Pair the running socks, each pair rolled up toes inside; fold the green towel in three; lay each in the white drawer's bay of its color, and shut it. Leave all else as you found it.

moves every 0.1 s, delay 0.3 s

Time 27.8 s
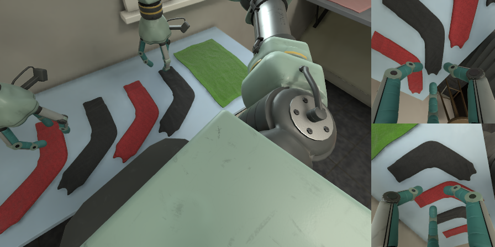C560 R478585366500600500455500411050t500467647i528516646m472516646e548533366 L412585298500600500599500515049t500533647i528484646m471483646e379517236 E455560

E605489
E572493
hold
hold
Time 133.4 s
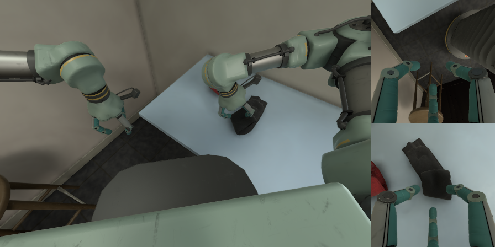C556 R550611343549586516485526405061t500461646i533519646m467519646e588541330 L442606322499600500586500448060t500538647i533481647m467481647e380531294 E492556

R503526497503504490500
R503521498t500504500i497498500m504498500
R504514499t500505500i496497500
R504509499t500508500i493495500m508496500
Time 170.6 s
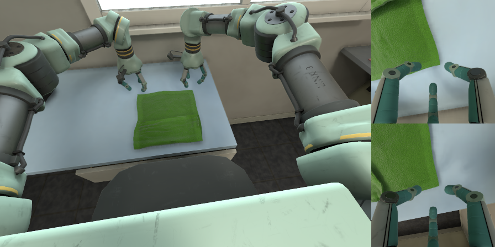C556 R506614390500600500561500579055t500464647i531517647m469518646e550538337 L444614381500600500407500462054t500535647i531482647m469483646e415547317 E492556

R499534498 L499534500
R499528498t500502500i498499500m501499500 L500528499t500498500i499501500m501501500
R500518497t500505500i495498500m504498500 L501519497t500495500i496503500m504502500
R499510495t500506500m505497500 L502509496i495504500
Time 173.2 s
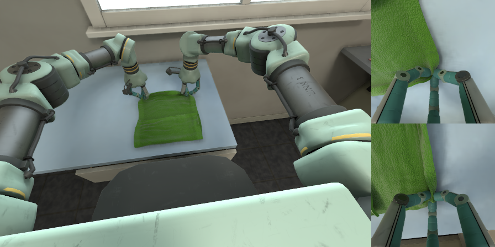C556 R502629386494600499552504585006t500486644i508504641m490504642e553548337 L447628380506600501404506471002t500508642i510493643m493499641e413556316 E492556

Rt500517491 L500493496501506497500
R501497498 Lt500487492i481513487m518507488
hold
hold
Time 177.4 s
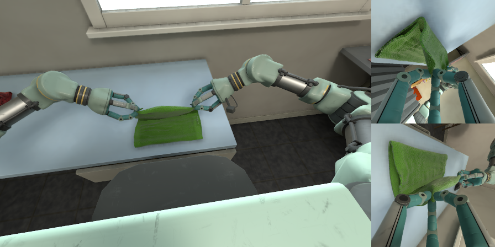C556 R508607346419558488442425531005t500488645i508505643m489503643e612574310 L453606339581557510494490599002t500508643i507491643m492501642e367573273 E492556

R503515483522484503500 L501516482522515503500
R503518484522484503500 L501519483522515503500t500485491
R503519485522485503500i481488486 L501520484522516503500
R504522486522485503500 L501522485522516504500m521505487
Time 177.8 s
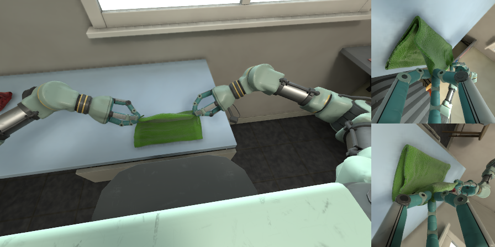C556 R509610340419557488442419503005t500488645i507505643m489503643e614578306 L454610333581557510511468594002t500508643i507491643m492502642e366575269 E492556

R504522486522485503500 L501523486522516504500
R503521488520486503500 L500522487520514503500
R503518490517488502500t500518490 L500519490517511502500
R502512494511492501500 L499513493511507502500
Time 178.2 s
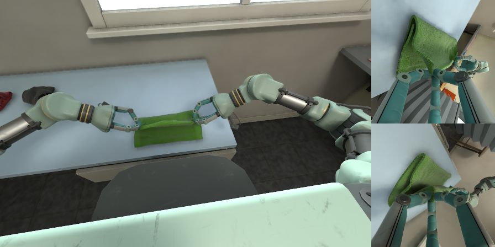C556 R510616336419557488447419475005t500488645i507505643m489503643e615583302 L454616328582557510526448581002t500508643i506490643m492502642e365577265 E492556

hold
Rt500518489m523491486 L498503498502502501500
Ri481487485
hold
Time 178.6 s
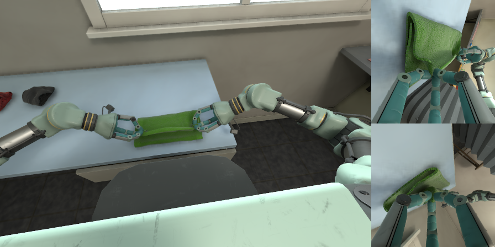C556 R510622333419557488454424454005t500488645i506505643m489503643e616587299 L455622325582557511537434565002t500508644i506490643m492502642e365580263 E492556

L499500499
Lt500485491m520505487
R502499500t500511493i488492491m516495492 L498499499t500492495i491512492m514501492
R504498500t500501498i500498499m505501499 L496498499t500502500i501506499m502495500
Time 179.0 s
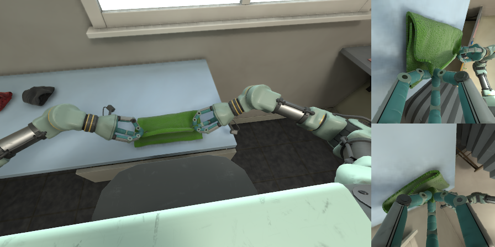C556 R510623332419557488455425451005t500489645i506505643m488503643e616588298 L455623325582557510539433563002t500508644i506490643m491502642e365580262 E492556

R506496500t500485501i516508503m489510503 L494496499t500518503i517497503m486485504
R509494501t500492501i510504503m494507503 L491494499t500511503i511500504m492488505
R512492501t500485501i517509502m486512503 L488492498t500517502i517494503m485485504
R515490501t500484501i516509501m485510501 L485490497t500516500i516492501m484489501
R520489502 L480489496t500515500i514492500
R523487502t500491500 L477487496500500501500
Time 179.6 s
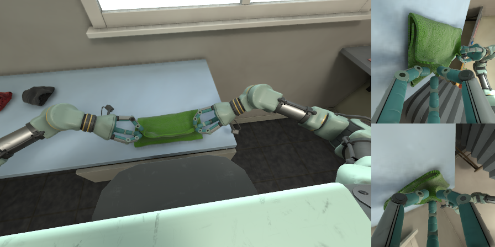C556 R512622333419557488454425452023t500479646i516510646m483509645e616587298 L453622325581557510539433563021t500520646i516490645m484492645e364580262 E492556

R520484502501500496500 L480484496500500504500
R514480501502500492500 L486480497499500508500i501499500
R508473500502500486500m499500500 L492473498498500514500
R504467500502500481500 L494468498497500519500
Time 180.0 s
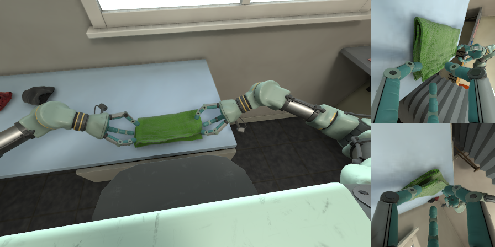C556 R517619333419558488454425452055t500464647i531518647m470518647e620584296 L448619324581557510539433564055t500536647i531483647m470482646e362577259 E492556

R501463500503500478500 L494463498497500522500
R497461499504500476500 L492461498497500524500
R493461498504500476500 L491461498497500525500
R489462497504500476500 L491462498497500524500
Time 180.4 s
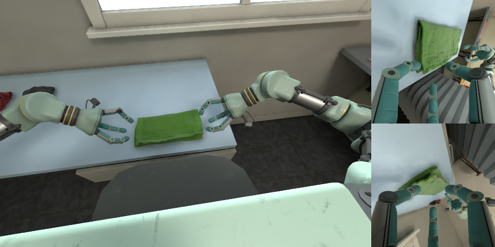C556 R521613334426566489446432451058t500463647i532518647m468518647e621577299 L444613324574566509546439565058t500537647i532482647m468481646e361571260 E492556

R489467498503500479500 L492467498497500521500
R490473498502500483500 L494473498498500517500
R494482499502500489500 L496482498498500511500
R497490498501500494500
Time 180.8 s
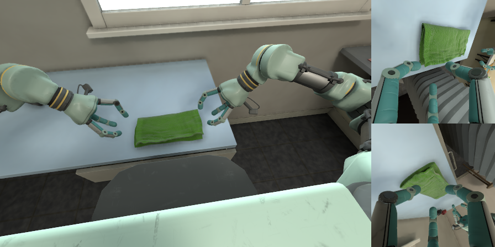C556 R520602334445583492431449448058t500463647i532518647m468518647e615565310 L441602323555583507560455566058t500537647i532482647m468481646e361561267 E492556

hold
R500498498 L501498499500500501500
hold
hold
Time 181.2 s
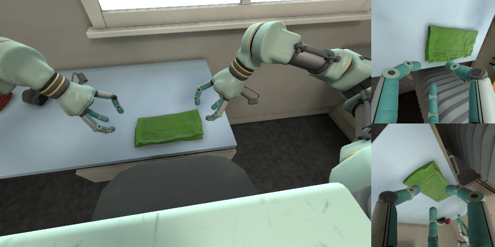C556 R518596334458590494425461447058t500463647i532518647m468518647e609557317 L439596323543590505565465567058t500537647i532482647m468481646e363555272 E492556

hold
L500498499
R500499499
R499499500
hold
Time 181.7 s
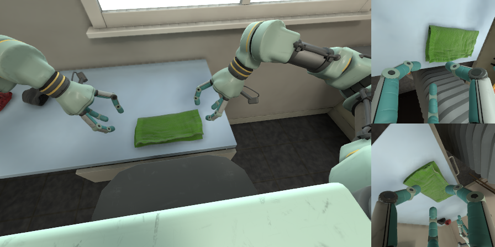C556 R518596333458591494424461447058t500463647i532518647m468518647e608556318 L439596323542591505566466567058t500537647i532482647m468481646e363554273 E492556

hold
R500499499
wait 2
B498501500
B490502500
B479504500
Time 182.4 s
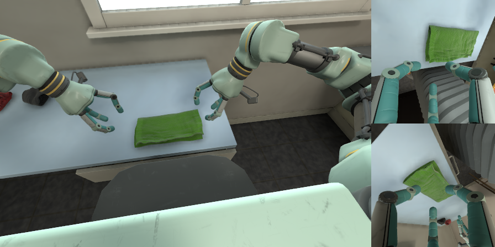C556 R517596334458591494424461447058t500463647i532518647m468518647e608556318 L439595323542591505566466567058t500537647i532482647m468481646e363554273 E492556

B468506500
B458508500
B448510500
L500499498 B440511500
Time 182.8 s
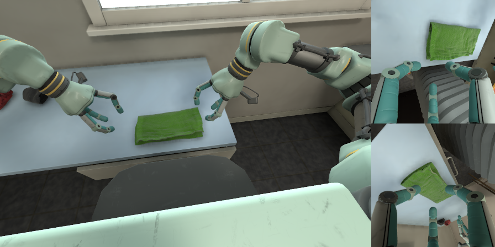C556 R517596333458591493424461447058t500463647i532518647m468518647e608556317 L439596322542591504566466567058t500537647i532482647m468481646e363554272 E492556

B434512501
B431513501
B429514500
B428514500
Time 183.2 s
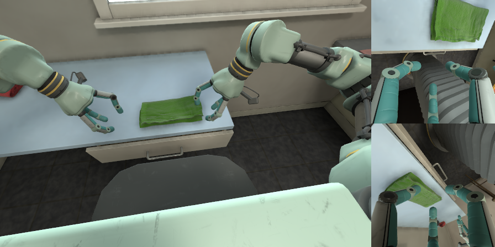C556 R518595333458591494424461447058t500463647i532518647m468518647e608556320 L439595322542591505566466567058t500537647i532482647m468481646e363554275 E492556

B429513500
B433512501
B439511500
B446510500
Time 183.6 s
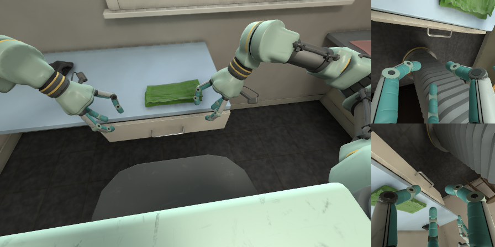C556 R517596334458591494424461447058t500463647i532518647m468518647e608556321 L439596323542591505566466567058t500537647i532482647m468481646e363554276 E492556

B455509500
B465507500
B476505500
B487502500
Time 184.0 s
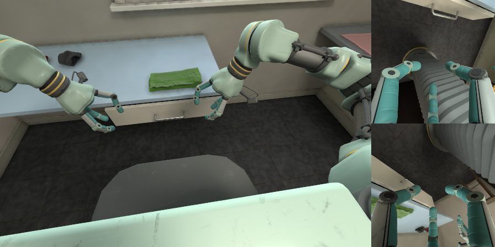C556 R517595334458591494424462447058t500463646i532518647m468518647e608556322 L439595323542591505566466567058t500537647i532482647m468481646e363555276 E492556

hold
hold
hold
hold
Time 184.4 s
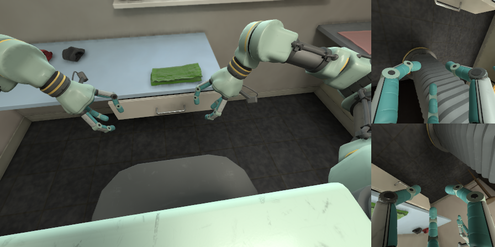C556 R517595335458591494424462447058t500463646i532518647m468518647e608557320 L439596324542591505566466567058t500537647i532482647m468481646e364555275 E492556

hold
hold
hold
hold
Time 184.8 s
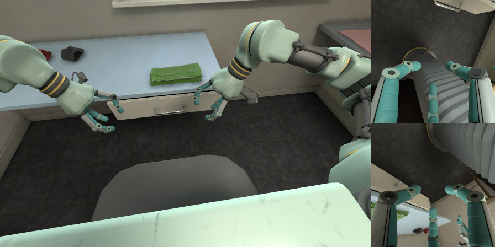C556 R517596333458591493424461447058t500463647i532518647m468518647e608556317 L439596322542591505566466567058t500537647i532482647m468481646e363554272 E492556

R499500501t500501500
R493506505503500498500
R485513512507500496500t500501500i499499500
R475524521511501494500t500503499i494497499m505497499
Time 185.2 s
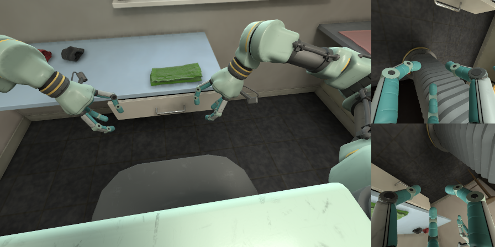C556 R517596334458591494424461447058t500463647i532518647m468518647e608556318 L439596323542591505566466567058t500537647i532482647m468481646e363554273 E492556

R466533529515501492500t500502500i498499500m502499500
R460539535517501491500t500504499i495497498m505497499
R457541537518501490500t500502500i500499500m501499500
R456541538519501489500t500502500i495497499m504498499
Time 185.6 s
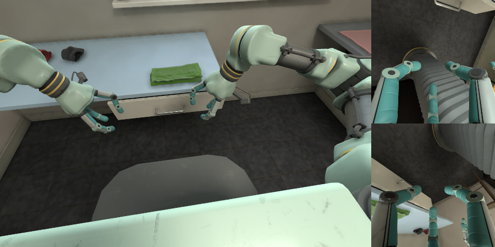C556 R513600338462592500423468445053t500465646i529517646m470517646e604558321 L439595323542591505566466567058t500537647i532482647m468481646e363554273 E492556

R456542537519502489500t500501501i500500501m501500501
R457542537520502489500t500503499i496498499m504498499
R457543537520502490500t500501501i501501501m500500501
R458544537520501490500t500503499i496498499m503498499
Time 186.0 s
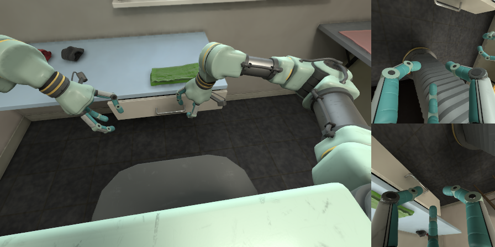C556 R501613350472595517420487442047t500468646i527515646m473516646e588564328 L439596323542591505566466567058t500537647i532482647m468481646e363554272 E492556

R459546536519501490500t500501501i500500501m500500501
R465551533519501490500t500503499i496498499m504497499
R471554529518501490500t500501501i501500501m500500501
R481551522514501493500t500502499i496498499m503498499
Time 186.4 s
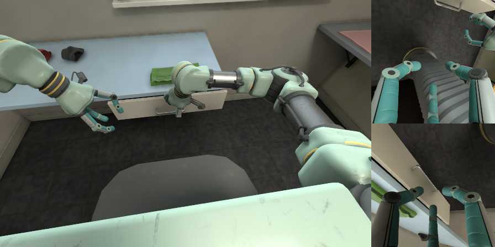C556 R488626362483592536419507442043t500470646i525514646m475515646e570572333 L439596323542591505566466567058t500537647i532482647m468481646e364554272 E492556

R489543515t500499501i502501501m499501501
R496529508
hold
R501505501
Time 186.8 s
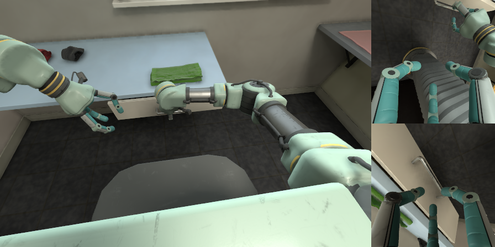C556 R479642371492586551420525446038t500472646i523513646m476513646e554582331 L439596323542591505566466567058t500537647i532482647m468481646e364554272 E492556

hold
hold
hold
hold
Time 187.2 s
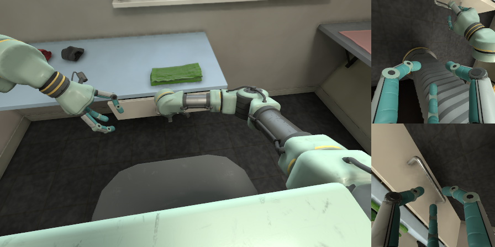C556 R478648373493585553420526446042t500471647i525514647m476514647e551586329 L439596323542591505566466567058t500537647i532482647m468481646e364554273 E492556

hold
R502499499
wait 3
R501503502
R501509505
R500517510
R499523513
R498527516
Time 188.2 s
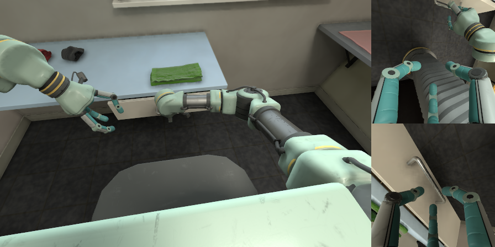C556 R479648373493585553420526446042t500471647i525514647m476514647e551586329 L439596323542591505566466567058t500537647i532482647m468481646e364554273 E492556

R498528516
R499525514
R499519511
R501512507
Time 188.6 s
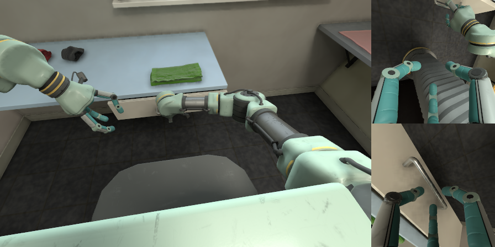C556 R478654377493585552420526446042t500471647i525514647m476514647e549589328 L439596323542591505566466567058t500537647i532482647m468481646e364554273 E492556

hold
hold
Rt500505500i496498500m504498500
Rt500506500i495497500m505497500
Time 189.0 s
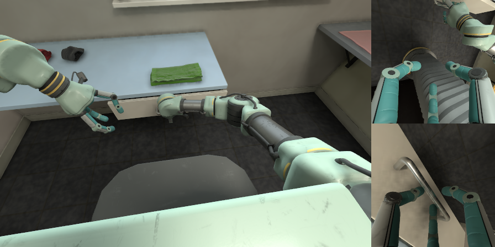C556 R478662381493585553420526446042t500471647i525514647m476514647e545592326 L439596323542591505566466567058t500537647i532482647m468481646e364554273 E492556

Rt500506500
Rt500506500i495497500m505497500
Rt500506500i495497500m505497500
Rt500506500i495497500m505497500
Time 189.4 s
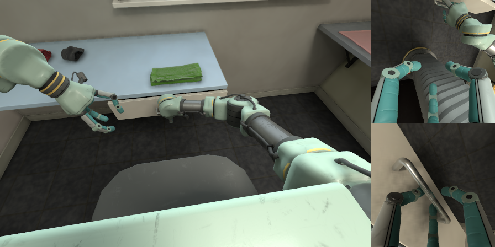C556 R478662382493585553420526446036t500474647i523513647m478513647e545592326 L439596323542591505566466567058t500537647i532482647m468481646e364554273 E492556

Rt500506500i495497500m505497500
Rt500506500i495497500m505497500
Rt500506500i495497500m505497500
Rt500507499i495497499m505497499
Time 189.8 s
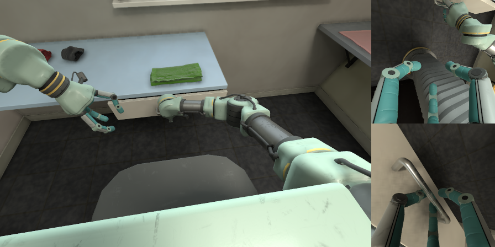C556 R478662382493585553420526446023t500481647i517510647m483510647e545592326 L439596323542591505566466567058t500537647i532482647m468481646e364554273 E492556

Rt500508499i495497500m505497500
Rt500508499i495497500m505497500
Rt500508499i496498500m505497500
Rt500508498i495497499m506497499
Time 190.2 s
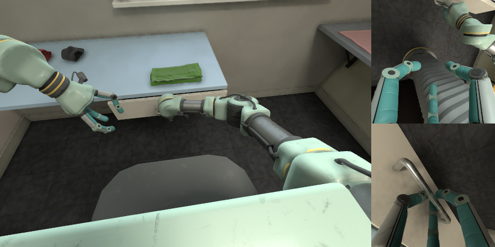C556 R478662382493585553420526447011t500486648i512507647m489507647e545592326 L439596323542591505566466567058t500537647i532482647m468481646e364554273 E492556

Rt500509495i493496496m508496495
Rt500519489i481489487m519489486
Rt500527482i472484475m528484475
Rt500528481i470482473m529483473
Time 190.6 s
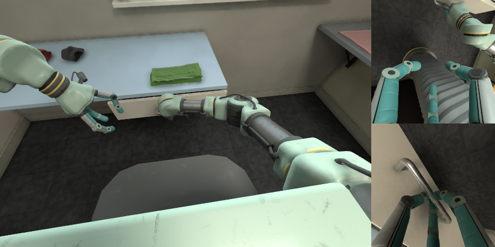C556 R478662382493585553420527447004t500489649i508505647m492504648e545592326 L439596323542591505566466567058t500537647i532482647m468481646e364554272 E492556

R499498496
R499498489499500500500t500526482i471483474
R501498480497500500500
R503499463494500499500
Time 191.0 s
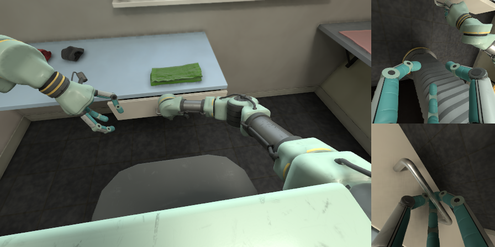C556 R478663382493585553420527447000t500493646i506503645m496502645e545592326 L439596322542591505566466567058t500537647i532482647m468481646e364554272 E492556

R505498448491500499500
R507498436489500499500
R508498430488500499500
R508498429488500499500
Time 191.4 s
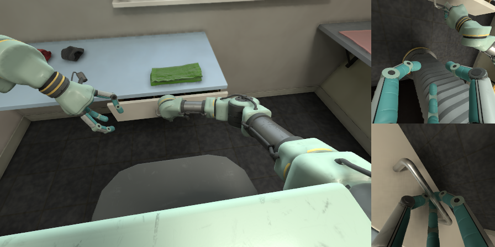C556 R479663378494586551420526446000t500493646i506503645m496502645e547592325 L439596322542591505566466567058t500537647i532482647m468481646e364554272 E492556

R508498429487500499500m527484475
R508498429487500498500
R508498429487500498500
R508498428487500498500
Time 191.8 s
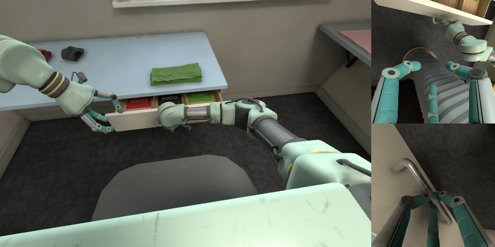C556 R481663359495591541420521443000t500493646i506503645m496502645e552595324 L439596322542591505566466567058t500537647i532482647m468481646e363554272 E492556

R509498428487500499500
R509498429487500499500
R509498429487500499500
R509497429487500498500
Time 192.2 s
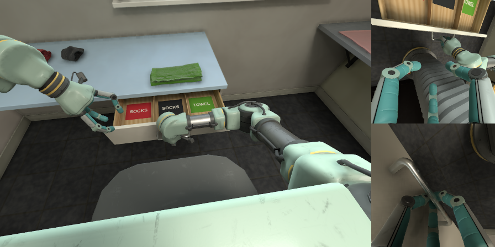C556 R484663339496596529421515441000t500493646i506503645m496502644e555597323 L439596322542591505566466567058t500537647i532482647m468481646e363554272 E492556

R509497431488500498500
R507497441490500498500
R505497455492500499500
R503497472
